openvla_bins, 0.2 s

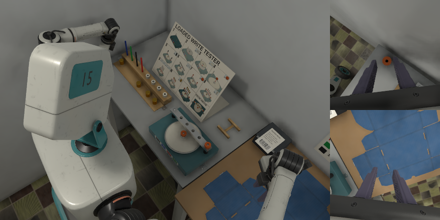R 327 283 970, -2 55 84, 11 83 -54, 40. L -350 -267 1516, -39 47 79, 17 -81 56, 42. Base. Camera 1997, 2 -56 -83

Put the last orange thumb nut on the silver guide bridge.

128 128 128 128 128 128 79 124 126 132 130 125 124 84 128 128 128
